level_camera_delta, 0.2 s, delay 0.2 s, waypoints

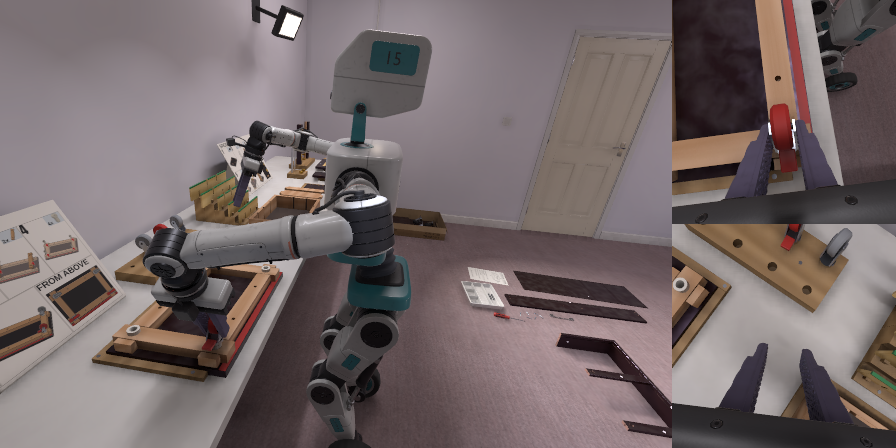R -330 399 1112, -33 94 -11, -30 0 95, 40. L -226 487 551, 6 91 40, 99 0 -14, 28. Base. Camera 569, 2 39 92, 100 -6 0

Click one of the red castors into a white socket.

R499500501500500500500 L500499500500499500518 B500500500
